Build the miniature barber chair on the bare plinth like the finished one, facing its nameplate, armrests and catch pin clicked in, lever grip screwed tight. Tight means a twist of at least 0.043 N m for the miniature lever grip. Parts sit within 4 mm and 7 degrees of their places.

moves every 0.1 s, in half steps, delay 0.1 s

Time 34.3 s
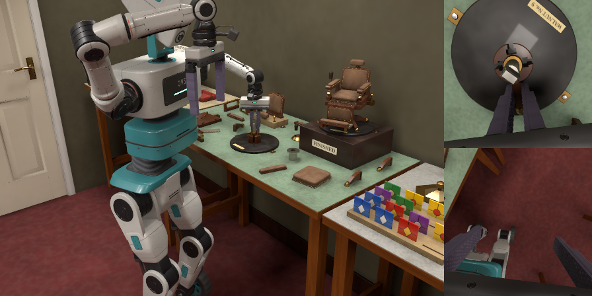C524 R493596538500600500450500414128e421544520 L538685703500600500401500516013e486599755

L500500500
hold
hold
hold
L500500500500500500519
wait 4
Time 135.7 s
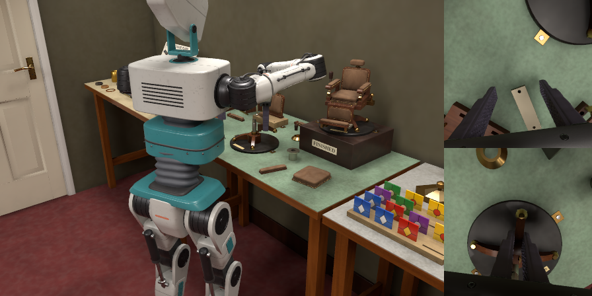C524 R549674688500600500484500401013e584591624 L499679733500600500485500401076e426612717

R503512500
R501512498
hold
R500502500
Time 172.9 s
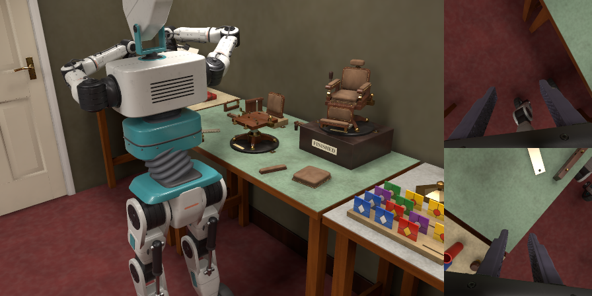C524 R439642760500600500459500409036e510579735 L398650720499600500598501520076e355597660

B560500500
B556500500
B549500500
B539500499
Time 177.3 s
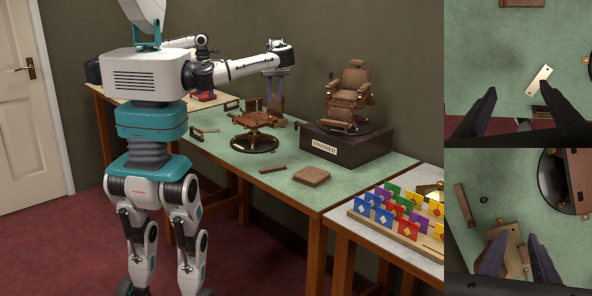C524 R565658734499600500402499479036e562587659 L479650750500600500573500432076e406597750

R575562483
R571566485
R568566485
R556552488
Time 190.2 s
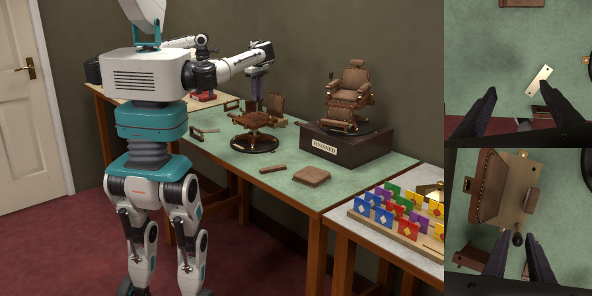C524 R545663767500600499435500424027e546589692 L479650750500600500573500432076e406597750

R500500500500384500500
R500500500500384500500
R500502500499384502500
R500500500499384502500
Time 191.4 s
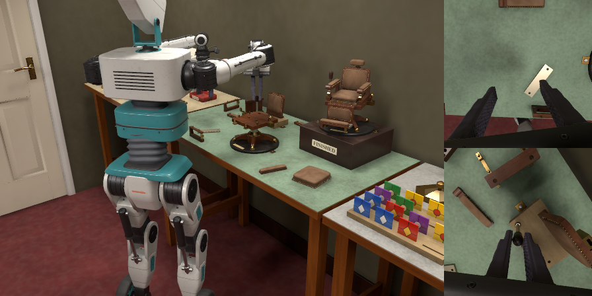C524 R545663767500600500598500480020e546592692 L479650750500600500573500432076e406597750

hold
R500500500500500500493
R500500500500500500493
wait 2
R500500500500550500500e498488499
R500500500500600500500
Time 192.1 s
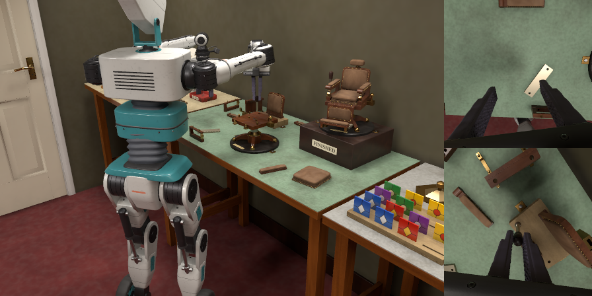C524 R545663767500600500597500475017e546592692 L479650750500600500573500432076e406597750

R500500500500616500500
R500500500500616500500
R500500500500616500500
R501500498500616500500
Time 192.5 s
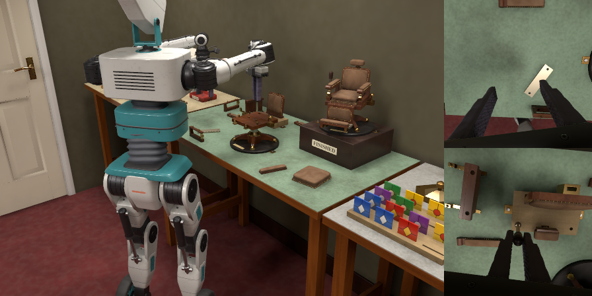C524 R545663767500600500544500410017e546590692 L479650750500600500573500432076e406597750

R501500498500616500500
R501500498498618499500
R500500500498618499500e495490503
R500500500500616500500
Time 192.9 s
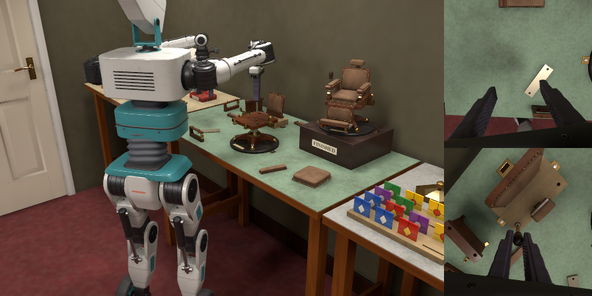C524 R545663767500600500458500409017e546590692 L479650750500600500573500432076e406597750

R500500500500616500500
R500500500500618500500
R500500500500618500500
R500500500500616500500
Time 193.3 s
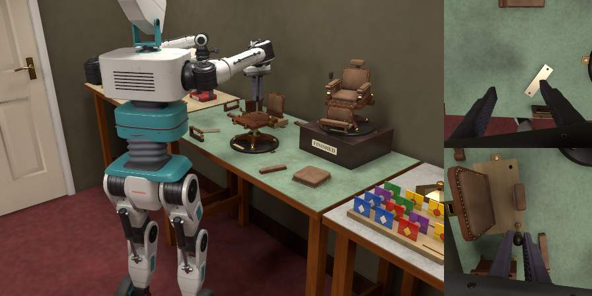C524 R545663767500600500403500475017e546588692 L479650750500600500573500432076e406597750

R500500500498616499500e496488499
R500500500498616499500
R500500500498618499500
R501500498500618500500
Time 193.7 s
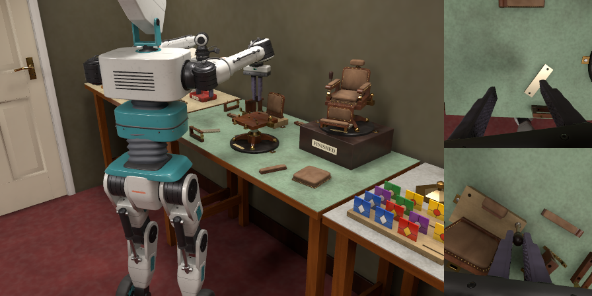C524 R545663767500600500419500559017e545586692 L479650750500600500573500432076e406597750

R501500498500616500500
R500500500498616499500
R500500500498618499500e492486506
R500500500498618499500
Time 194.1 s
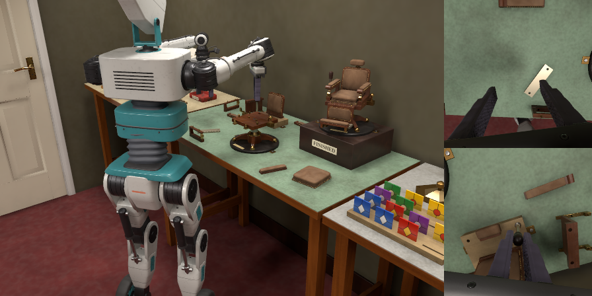C524 R545663767500600500494500600017e545586692 L479650750500600500573500432076e406597750

R501500498498616499500
R500500500500616500500
R498500499500616500500
R500500500500608500510
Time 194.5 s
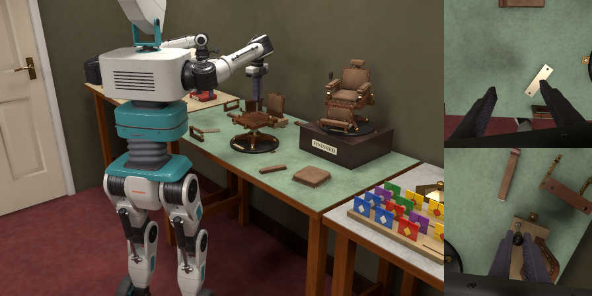C524 R545663767500600500574500568017e544583693 L479650750500600500573500432076e406597750

R500500500500568500500
R500498500500524500500
hold
R500500500
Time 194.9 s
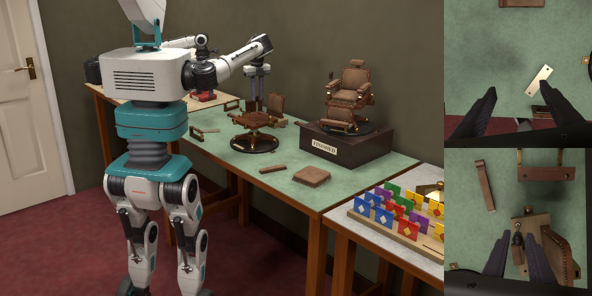C524 R545663767500600500595500532027e544582693 L479650750500600500573500432076e406597750

R500500500500500500500
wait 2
R500500500500450500500
R500500500500402500500
R500502500499384502500
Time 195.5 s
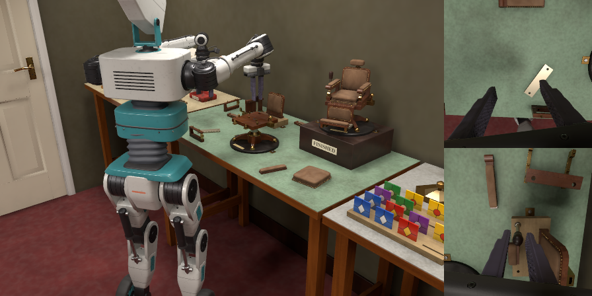C524 R545663767500600500584500555027e544582693 L479650750500600500573500432076e406597750

R500502500500384500500e502506501
R500500500500384500500
R500498500500382500500
R500500500500382500500
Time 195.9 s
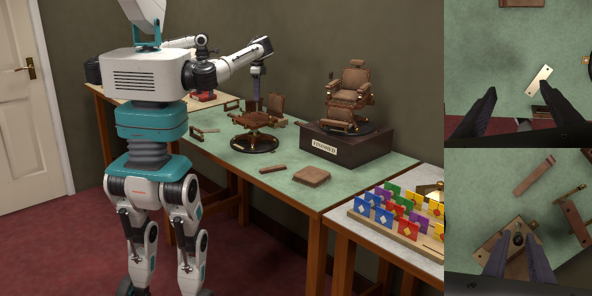C524 R545663767500600499511501599027e544584693 L479650750500600500573500432076e406597750

R500502500500384500500
R500500500502384501500
R500500500502382501500
R500500500500382500500e500502500
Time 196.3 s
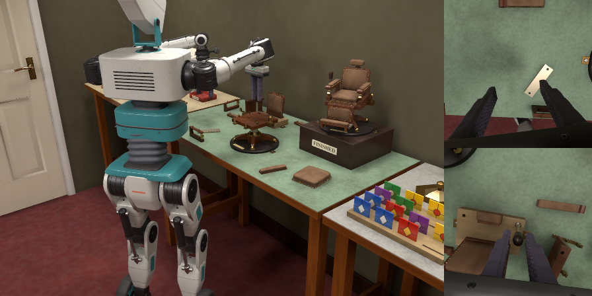C524 R545663767500600500430500571027e545586692 L479650750500600500573500432076e406597750

R500500500500384500500
R500498500500384500500
R501500498500382500500
R500500500500382500500
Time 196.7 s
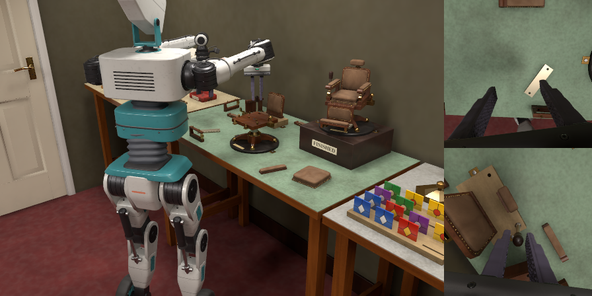C524 R545663767500600500400500491027e545587692 L479650750500600500573500432076e406597750

R500502500500384500500
R500500500500384500500
R500500500500382500500e500498500
R500500500499382502500
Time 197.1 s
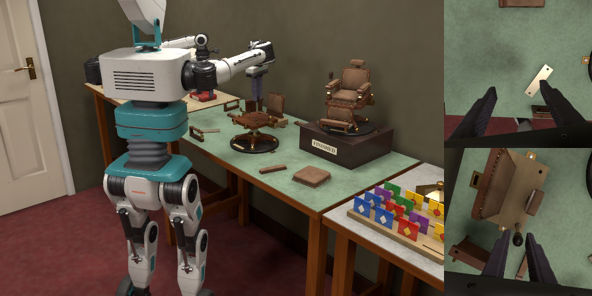C524 R545663767500600500444500417027e546589692 L479650750500600500573500432076e406597750

R499500502499384502500
R500500500500384500500
R500500500500382500500
R500500500500382500500
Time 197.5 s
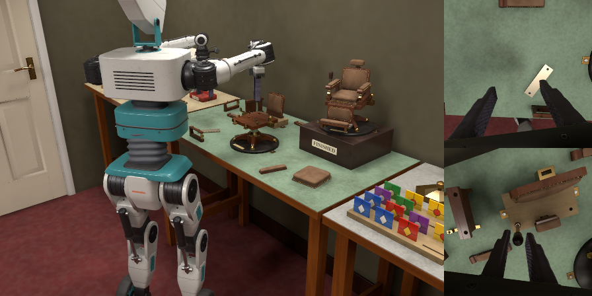C524 R545663767500600500529500404027e546590692 L479650750500600500573500432076e406597750

R500500500500384500500
R500500500500384500500
R500500500500392500493
R500500500500432500500
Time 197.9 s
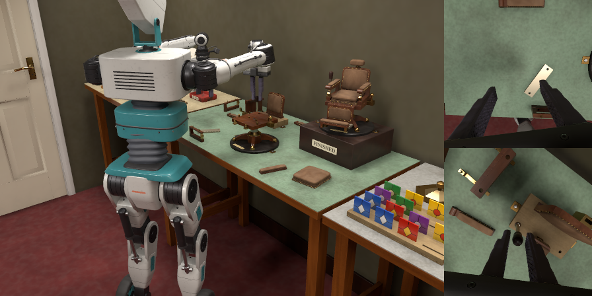C524 R545663767500600500592500461027e546591692 L479650750500600500573500432076e406597750

R500500500500476500493
hold
R500500500500500500493
hold
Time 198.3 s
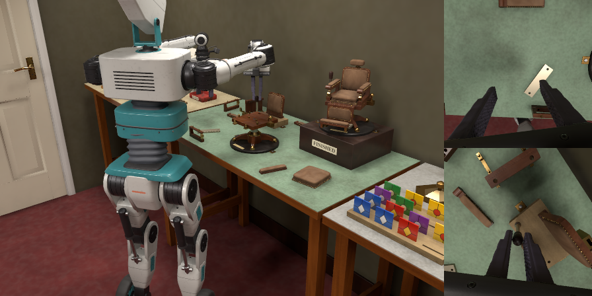C524 R545663767500600500598500480018e547592692 L479650750500600500573500432076e406597750

R500500500500500500493
hold
R500500500500500500493
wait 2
R500500500500550500500e499494502
R500500500500598500500
R500500500500614500500
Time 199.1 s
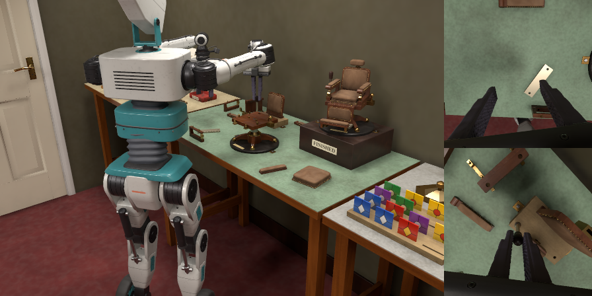C524 R545663767500600500590500456017e546591692 L479650750500600500573500432076e406597750

R500500500500616500500
R500500500500618500500e498490499
R500500500500618500500
R500500500500616500500
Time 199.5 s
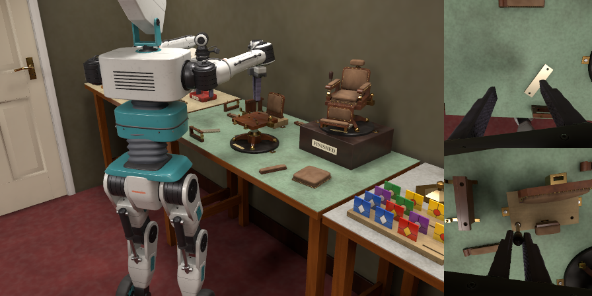C524 R545663767500600500523500403017e546590692 L479650750500600500573500432076e406597750

R500500500500616500500
R501500498500618500500
R501500498500618500500
R501500498498616499500e496488502
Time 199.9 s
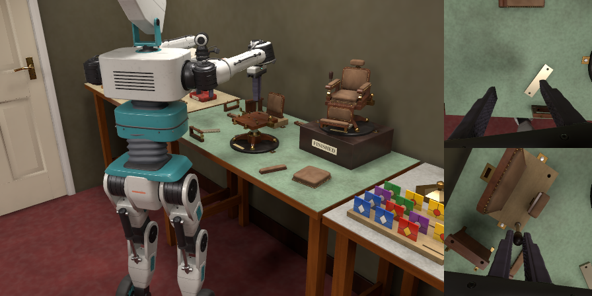C524 R545663767500600500440500420017e546589692 L479650750500600500573500432076e406597750

R500500500498616499500
R500500500498618499500
R500500500500618500500
R500500500500616500500
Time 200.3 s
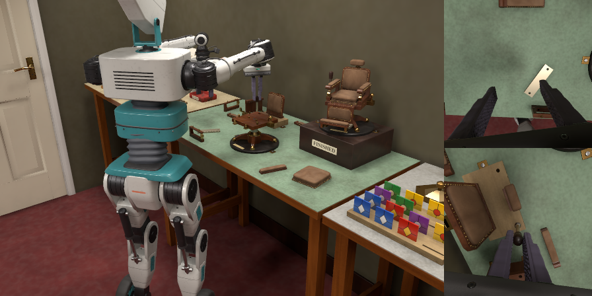C524 R545663767500600499400500496017e545588692 L479650750500600500573500432076e406597750

R500500500500616500500
R500500500498616499500
R500500500498616499500e494486500
R501500498498618499500
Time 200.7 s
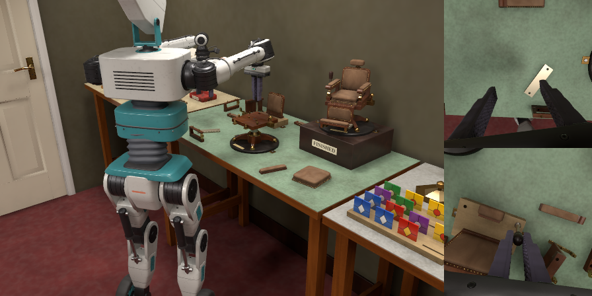C524 R545663767499600500433500575017e545587692 L479650750500600500573500432076e406597750

R501500498498618499500
R501500498498616499500
R500500500498616499500
R500500500498618499500
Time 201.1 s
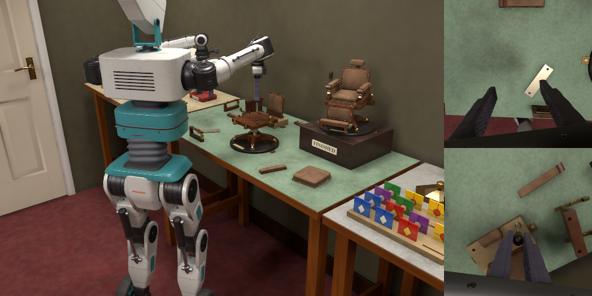C524 R545663767499600500516500599017e545585692 L479650750500600500573500432076e406597750

R500500500498618499500
R500500500500616500500
R500500500500608500510e494486500
R500500500500568500500
